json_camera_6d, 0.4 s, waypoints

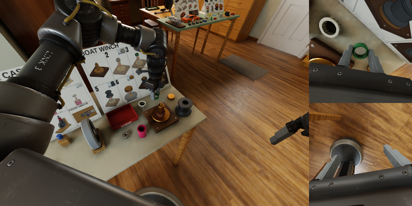R 414 124 356, 0 67 74, 95 23 -21, 110. L 5 -42 672, 0 67 74, 53 -63 57, 38. Base. Head 18 48. Camera 1287, 0 -67 -74
{"right": {"position": [0.414, 0.124, 0.356], "rotation": [0.309, -0.706, 0.637, 0.951, 0.230, -0.207], "gripper": 0.110}, "left": {"position": [0.005, -0.042, 0.672], "rotation": [-0.848, -0.395, 0.353, 0.530, -0.628, 0.570], "gripper": 0.038}, "base": [0.000, 0.000, 0.000], "head": [0.314, 0.838]}

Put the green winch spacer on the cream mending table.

{"right": {"position": [0.414, 0.124, 0.355], "rotation": [0.309, -0.707, 0.636, 0.951, 0.229, -0.207], "gripper": 0.110}, "left": {"position": [0.005, -0.028, 0.686], "rotation": [-0.848, -0.394, 0.354, 0.529, -0.630, 0.568], "gripper": 0.000}, "base": [0.000, 0.000, 0.000], "head": [0.312, 0.838]}
